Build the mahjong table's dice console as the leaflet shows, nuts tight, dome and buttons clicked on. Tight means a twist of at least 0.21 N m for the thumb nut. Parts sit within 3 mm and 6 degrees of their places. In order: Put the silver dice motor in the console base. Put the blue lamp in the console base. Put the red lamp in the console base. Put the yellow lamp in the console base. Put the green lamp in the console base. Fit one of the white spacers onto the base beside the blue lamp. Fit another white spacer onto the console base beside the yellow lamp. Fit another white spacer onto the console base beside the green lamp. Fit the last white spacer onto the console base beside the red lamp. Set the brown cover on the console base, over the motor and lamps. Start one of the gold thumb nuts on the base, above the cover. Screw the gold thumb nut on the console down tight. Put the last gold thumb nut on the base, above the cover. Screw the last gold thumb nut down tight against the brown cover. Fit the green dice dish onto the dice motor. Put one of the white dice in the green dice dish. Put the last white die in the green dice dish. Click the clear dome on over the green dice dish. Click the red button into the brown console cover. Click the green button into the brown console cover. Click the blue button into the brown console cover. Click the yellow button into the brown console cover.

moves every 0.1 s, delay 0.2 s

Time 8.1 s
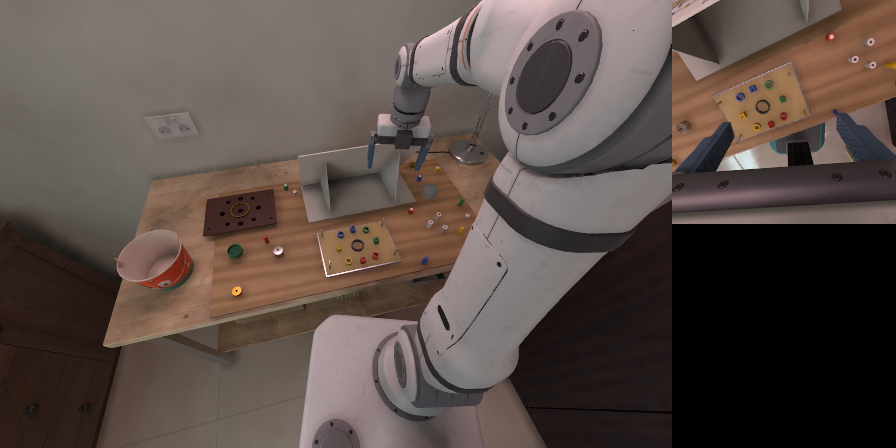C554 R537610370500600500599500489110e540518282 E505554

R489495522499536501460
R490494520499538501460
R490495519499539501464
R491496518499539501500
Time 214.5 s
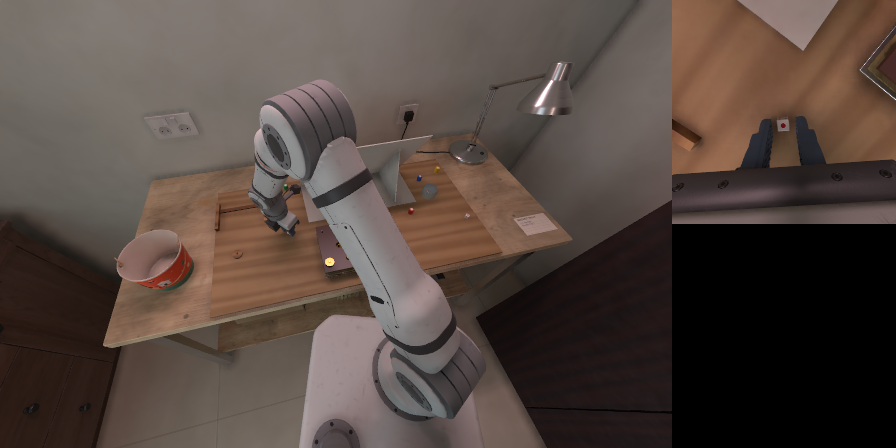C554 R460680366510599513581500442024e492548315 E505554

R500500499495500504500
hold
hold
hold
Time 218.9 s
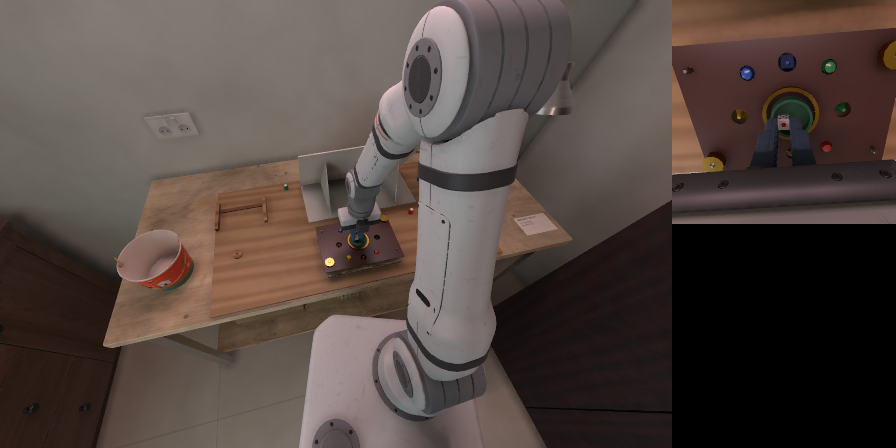C554 R517665350500600500597500524012e529527303 E505554

hold
R500500500500500500510
R500500500500500500508
hold
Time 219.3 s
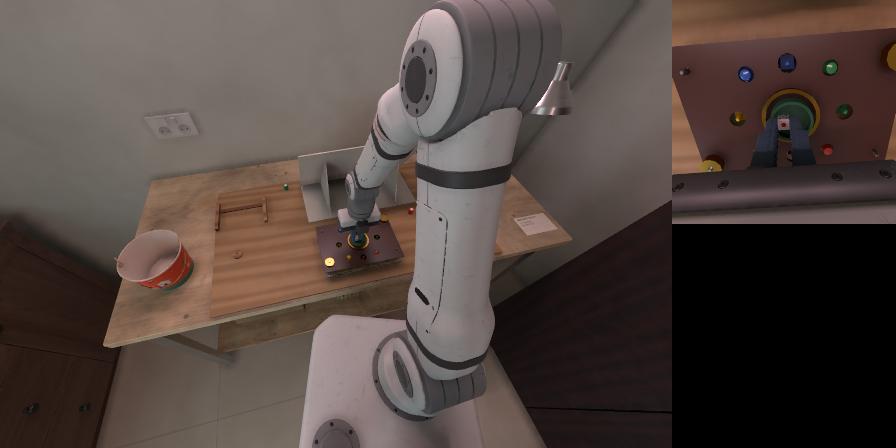C554 R517666350500600500597500524012e529527304 E505554

hold
R501499500
R503495500
R507490502
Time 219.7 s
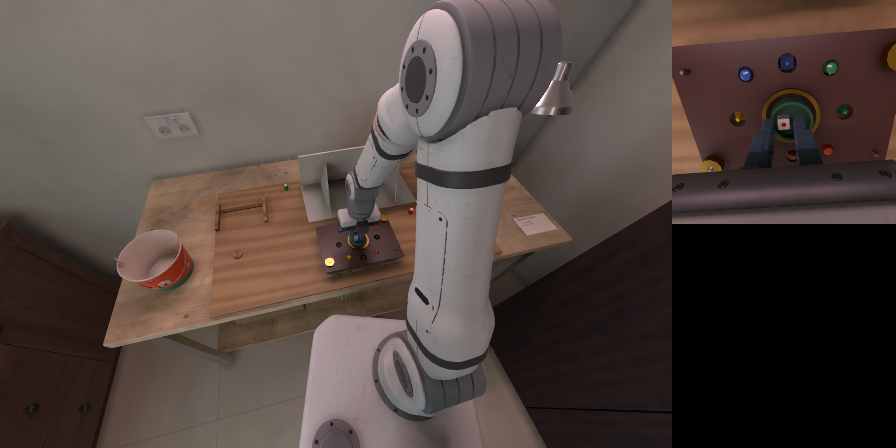C554 R517666350500600500597500524020e529527304 E505554

R521486507500498500500
R537485513500496500500
R547485516500494500500
R549486516500492500500
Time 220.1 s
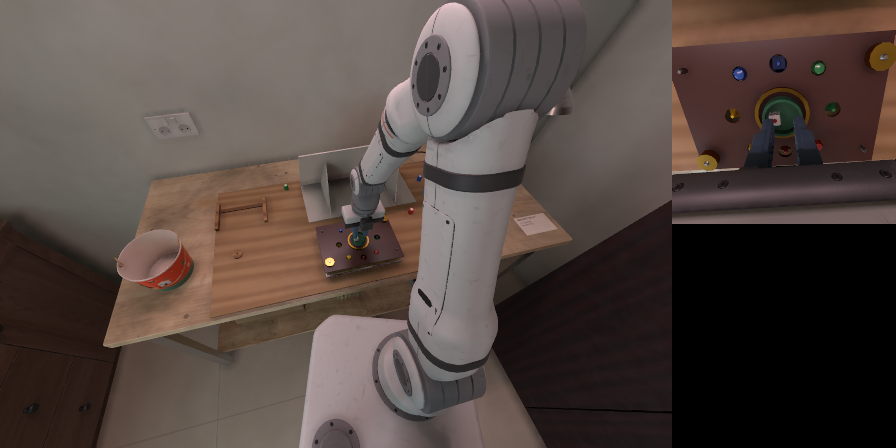C554 R521662352500600500597500525020e532525302 E505554

R550488517500491499500
R551490518500491499500
R552494518500490499500
R552497518500489499500
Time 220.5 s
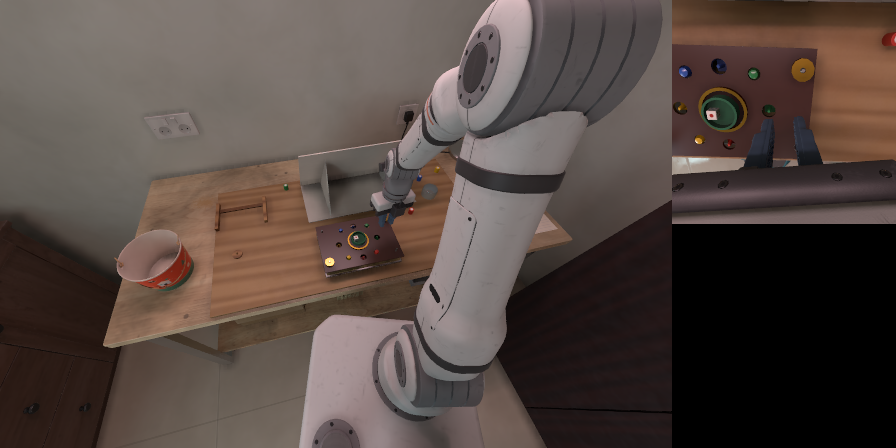C554 R542656359500600500594500535020e541525301 E505554

R552501518500489499500
R551504518500489500500
R551508517500488500500
R551510517500488499500
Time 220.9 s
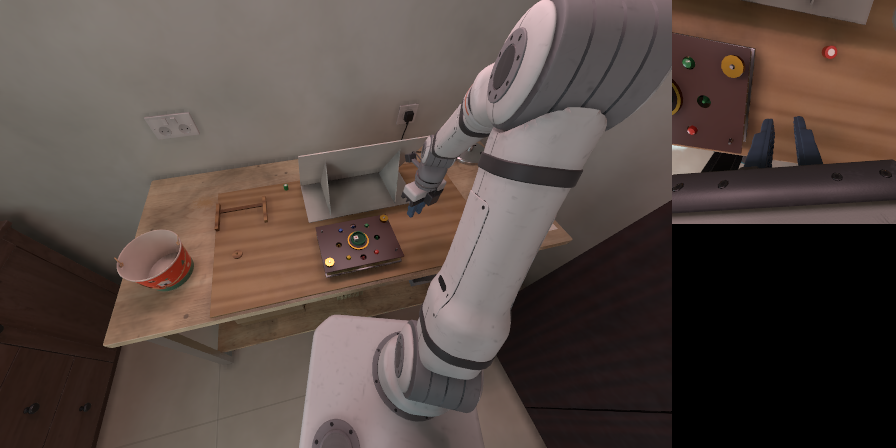C554 R564655367500600500587500549020e551527305 E505554

R551512516501489499500
R551514515501490499500
R551515514500490499500
R550516514500491499500
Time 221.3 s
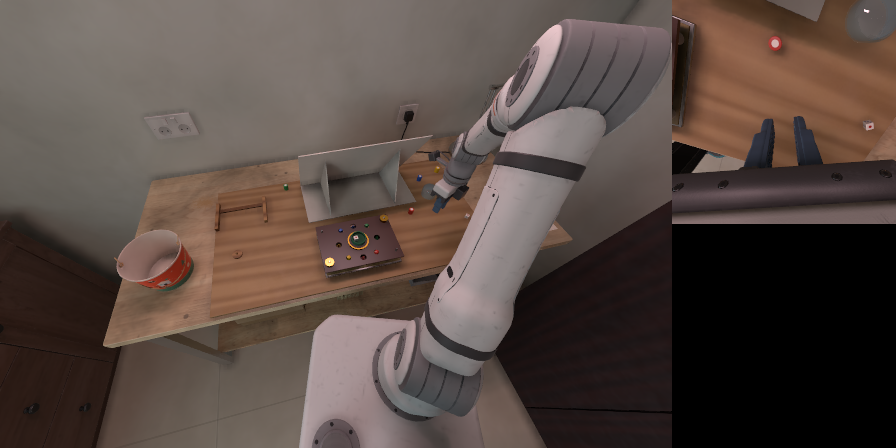C554 R587659374499600500577501564020e562534313 E505554

R549516514500492499500
R548516512500493500500
R539514509501496500500
R527510506501498499500
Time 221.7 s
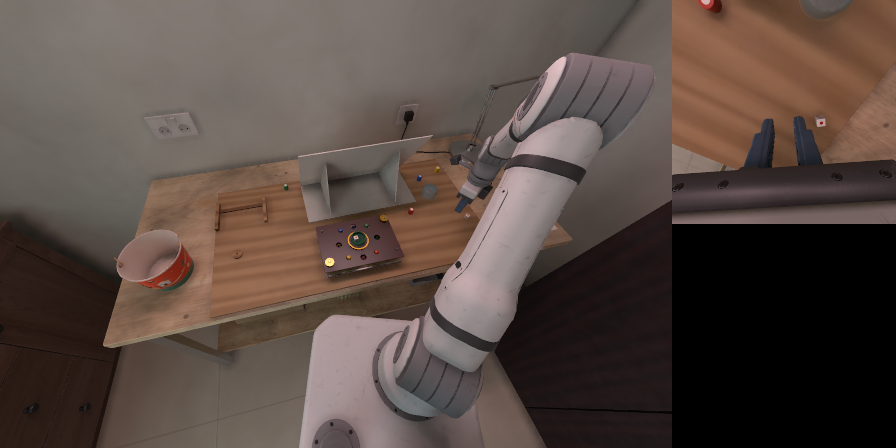C554 R609666380500600500567500574020e575544320 E505554

R513504503
R504501501
R501500500500500500500
hold
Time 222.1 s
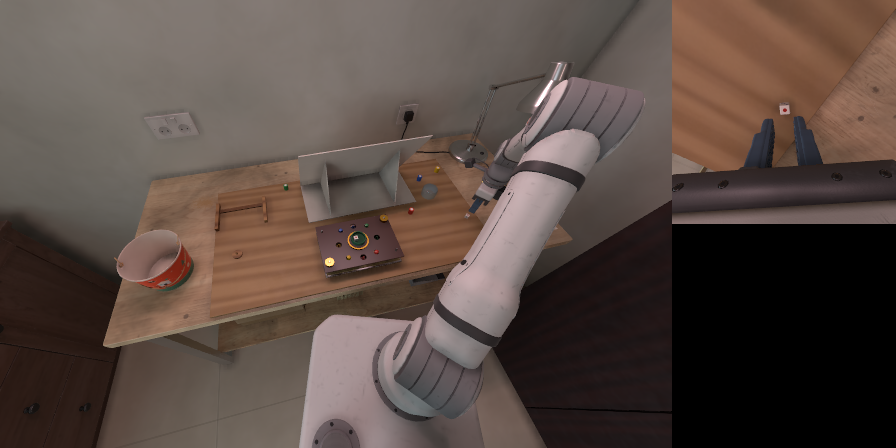C554 R621670383500600500564500577020e582551323 E505554

hold
R499511500500499500508
R498521500
R499523501500499500500
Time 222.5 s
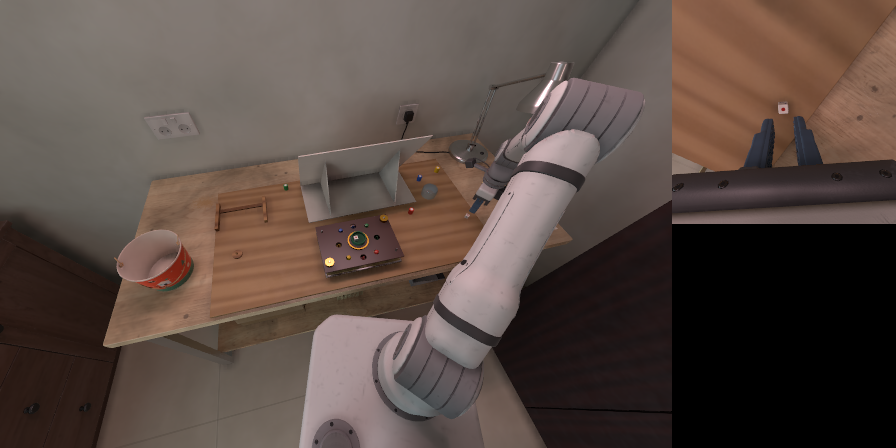C554 R622670383500600500564500577020e582551324 E505554

R500518500
R500510500
R500504500
hold
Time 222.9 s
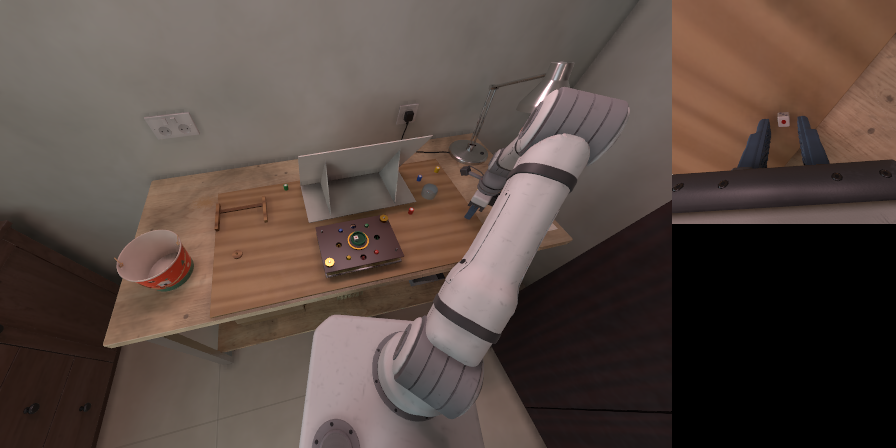C554 R621679383500600500563500578028e584556327 E505554

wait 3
R500499499500500500496
hold
R500500500
R500500500500500500496
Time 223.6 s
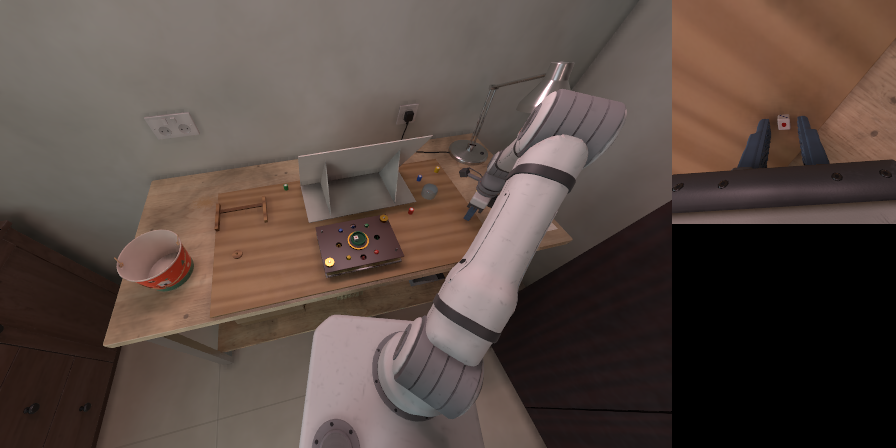C554 R621680383500600500563500578028e584556327 E505554

hold
R500500500500500500496
R500500500
R500500500500500500496
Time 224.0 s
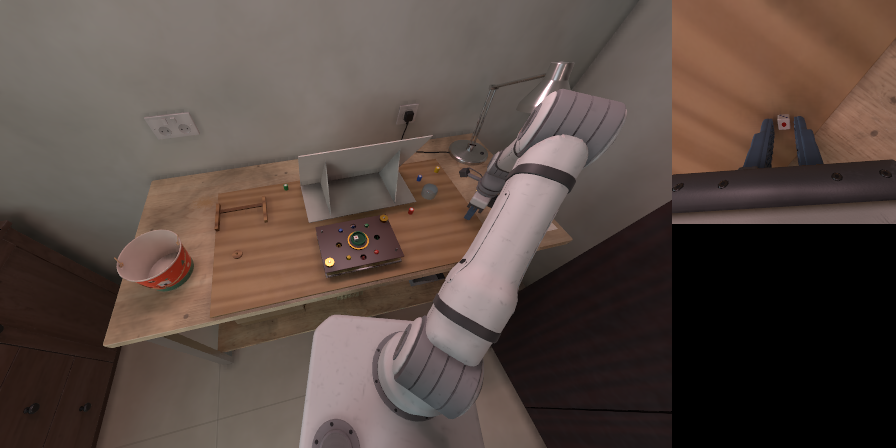C554 R621680383500600500563500578017e584556327 E505554

hold
R500499500500500500496
hold
R500500500
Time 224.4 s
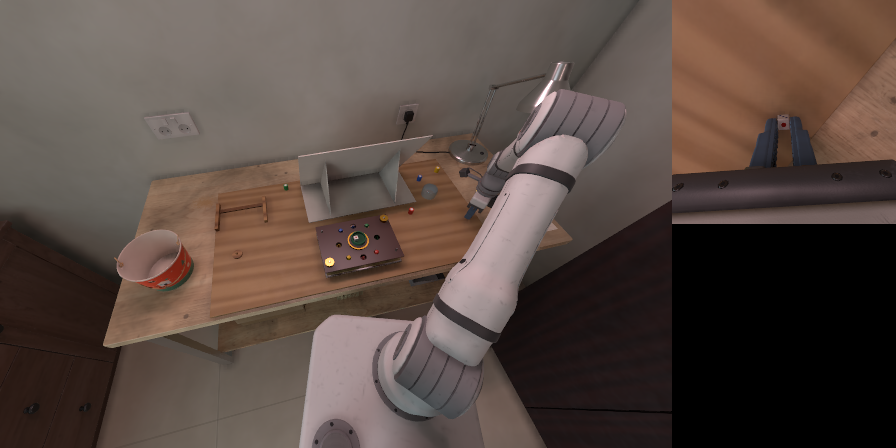C554 R621680383500600500563500578013e584556327 E505554

R498498499
R495494498500499500500
R484488494500497500500
R468485489500494500500
R457483485500491500500
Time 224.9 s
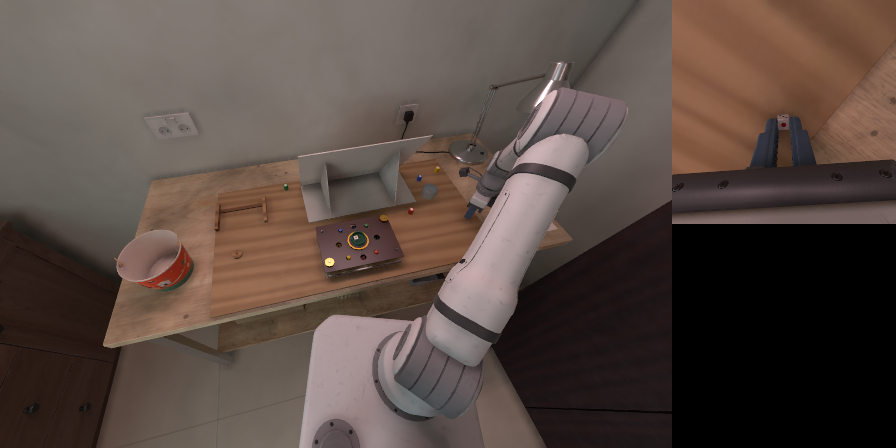C554 R620679383500600500562500578012e583555326 E505554

R453482483500489500500
R452481484499487500500
R452480485499485501500
R452479485500483501500
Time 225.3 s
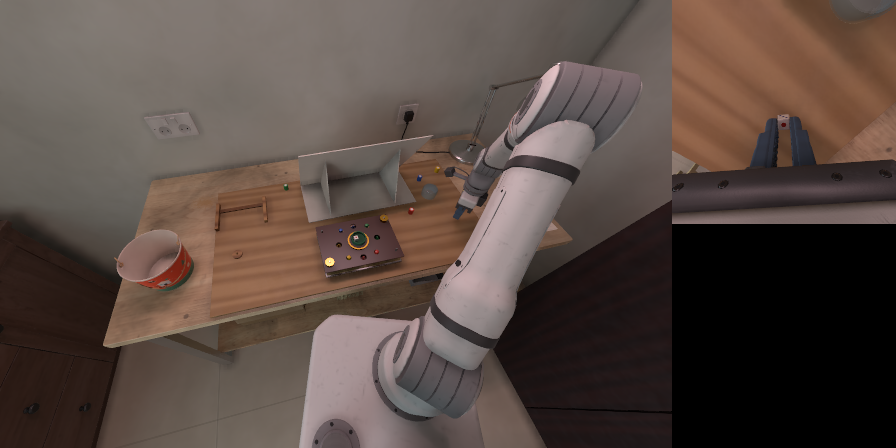C554 R604672377500600500552499585012e573544321 E505554

R452477486500483501500
R451478487500483500500
R451482488499483500500
R450488487499483501500
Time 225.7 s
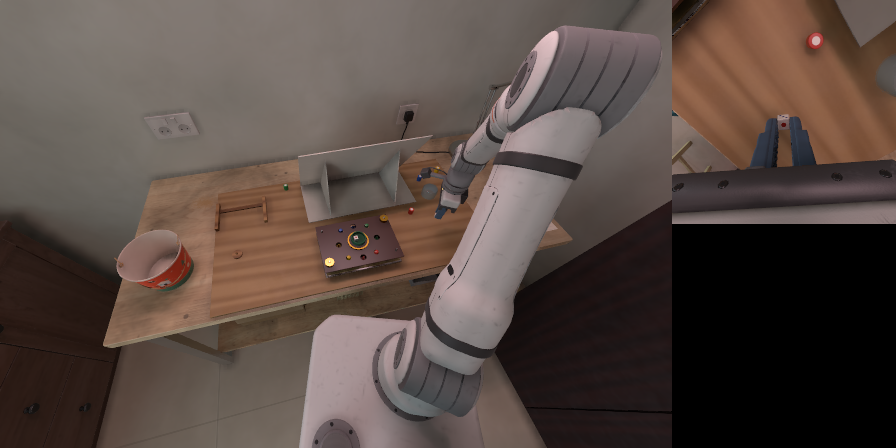C554 R583663371500600500530500595012e560534313 E505554

R449494486500484501500
R449498485500485501500
R449501484500486500500
R449504483500487500500
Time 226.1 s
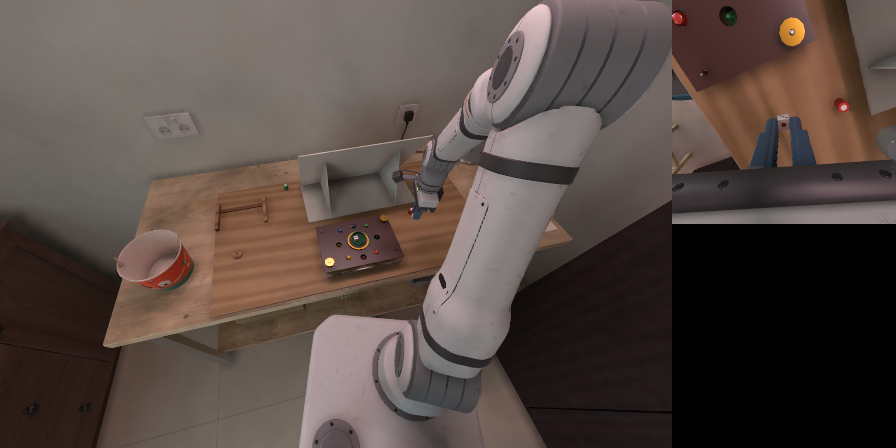C554 R561657365500600500505500600012e549527305 E505554

R449506483500488501500
R450506484500490501500
R453506484500492501500
R462506486500495501500
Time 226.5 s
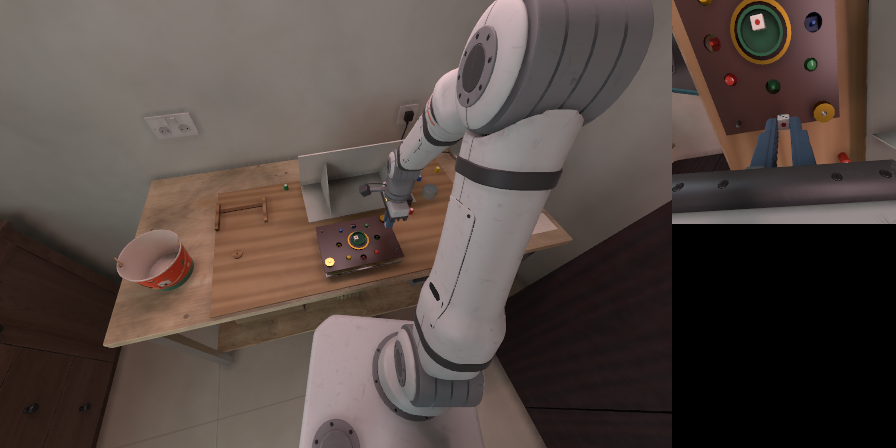C554 R538658358501600500485500599012e539525301 E505554

R476505492500497501500
R489505496
R496505499
R499504500
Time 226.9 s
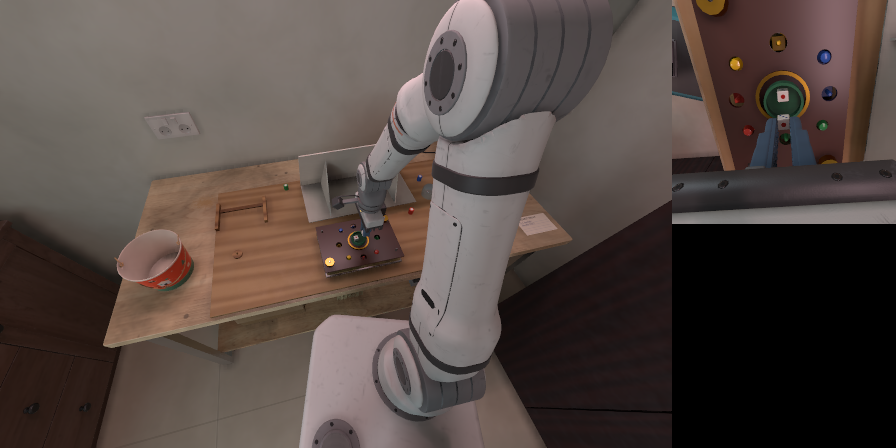C554 R522661352500600500476500597012e532525300 E505554

hold
hold
hold
R500500501
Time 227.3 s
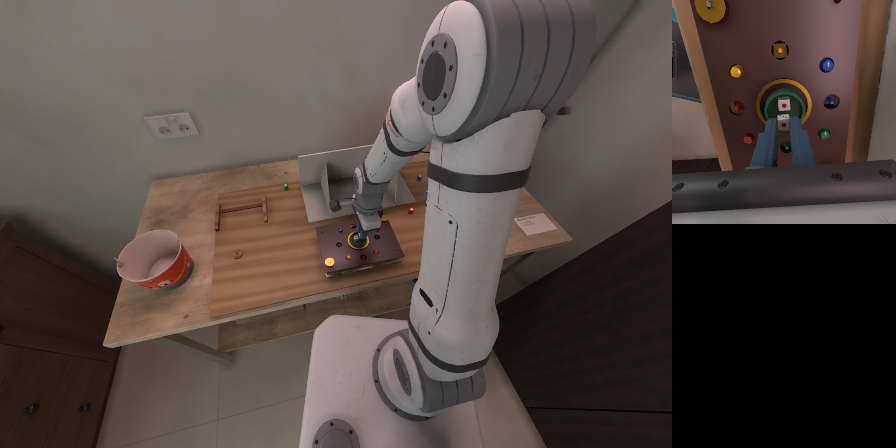C554 R521662352500600500476500597012e531526301 E505554

R501502501
R501505501
R500506500
R500507500
R500507500
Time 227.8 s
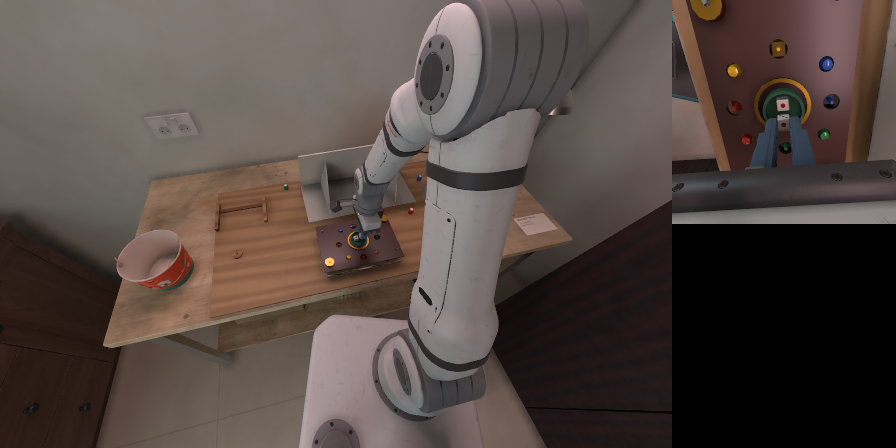C554 R521664352500600500476500597012e531526303 E505554

R500504500
hold
hold
hold
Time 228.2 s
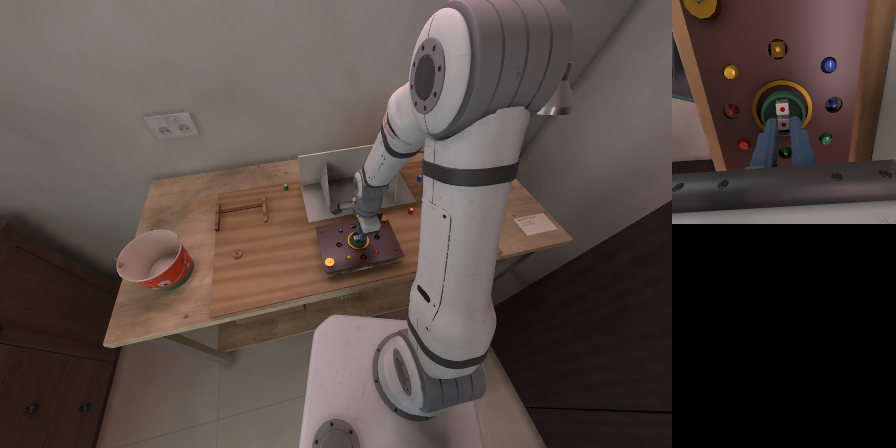C554 R521666352500600500476500597012e531527305 E505554

R500500500500500500540
R500500500500500500540
R500499500500500500540
R500499500500500500540
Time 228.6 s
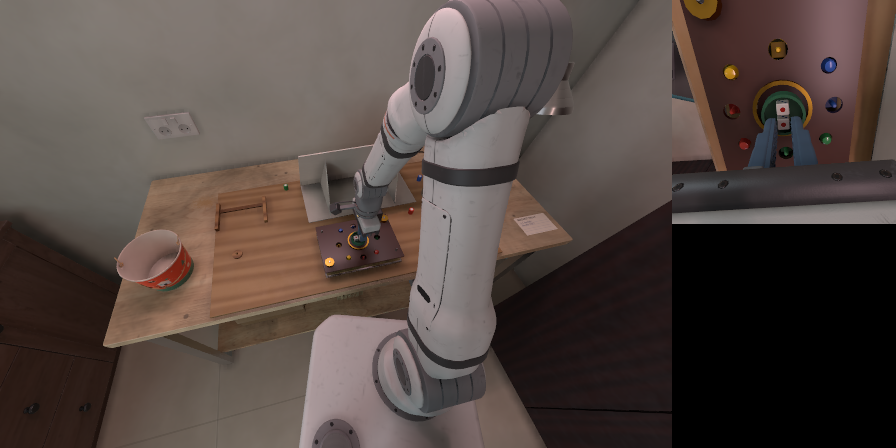C554 R521666352500600500476500597019e531527305 E505554

R500500500500500500540
hold
hold
hold
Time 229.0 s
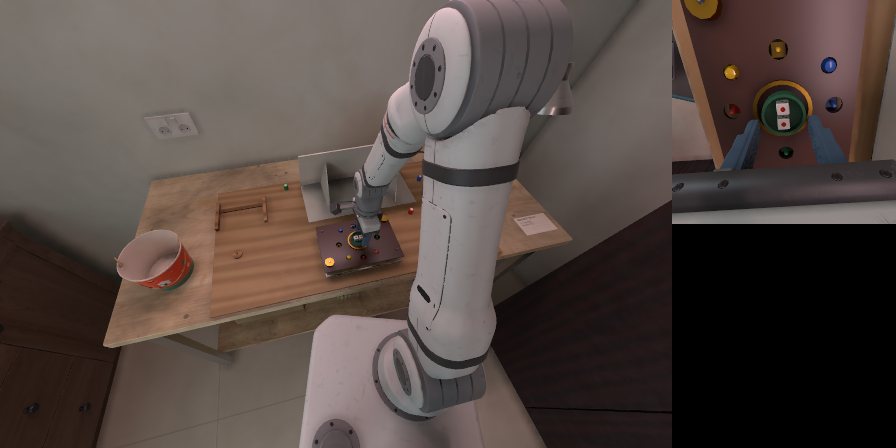C554 R521666352500600500476500597055e531527305 E505554

hold
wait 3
R500499500
R502495501
R506492505500501500500
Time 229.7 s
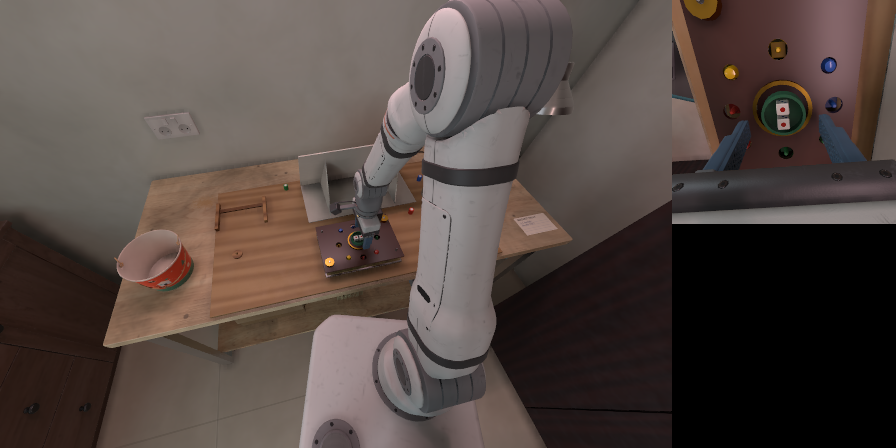C554 R521666352500600500476500597072e531527305 E505554

R517493516500503500500
R529495527500505500500
R538496532500508500500
R542496532500510500500
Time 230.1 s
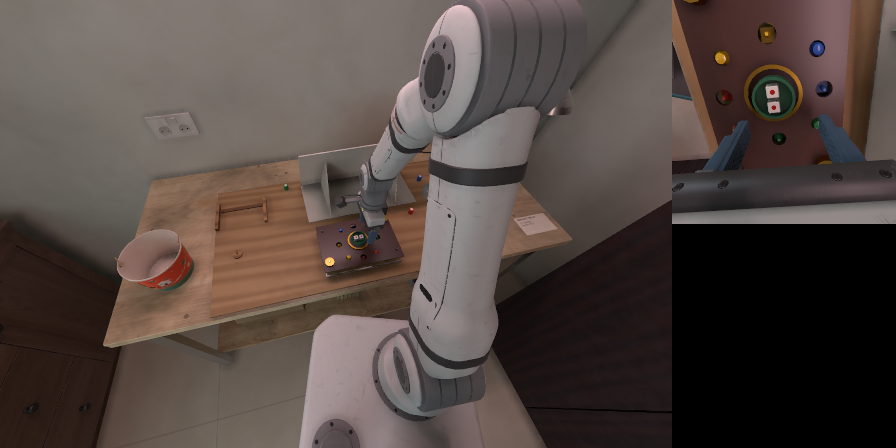C554 R527663357500600500479500598072e533527305 E505554

R545496529500513499500
R548496526500515499500
R548496521500517500500
R547497516500518500500
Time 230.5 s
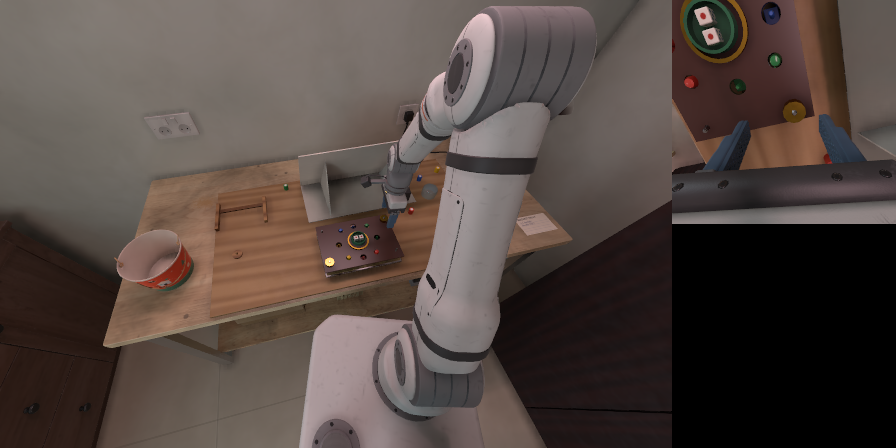C554 R545662370500600500496500600072e541530311 E505554

R544498514500518499500
R540499514500518499500
R536501517500519499500
R533502520500519499500
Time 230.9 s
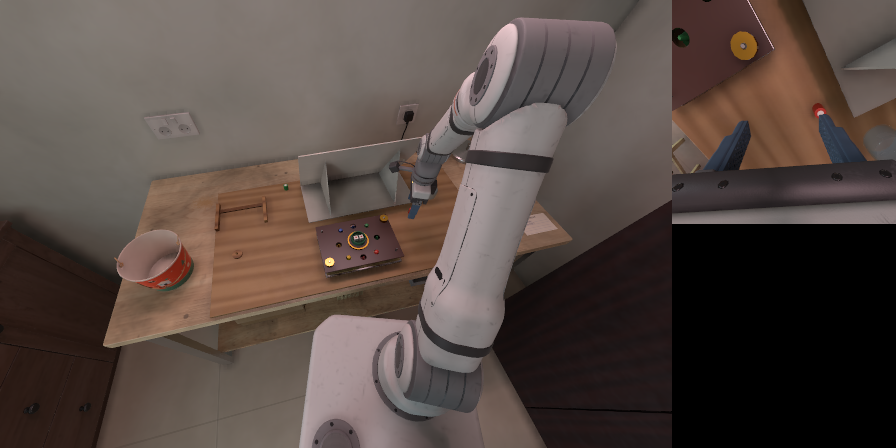C554 R565661377500600500522501597072e551533315 E505554

R529504523500518500500
R525505526501518500500
R523506530501519500500
R521507534500519499500
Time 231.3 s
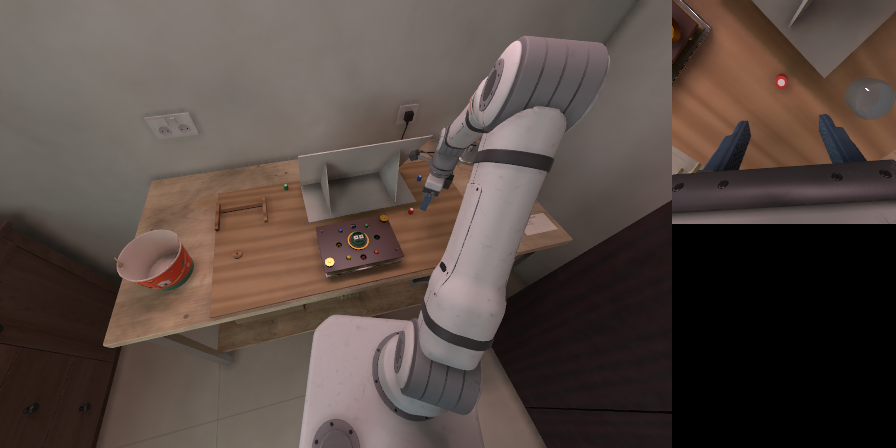C554 R579662387499600499549501587072e558539321 E505554

R520509539500518499500
R519510542500516500500
R516509536500512500500
R511507526501508500500
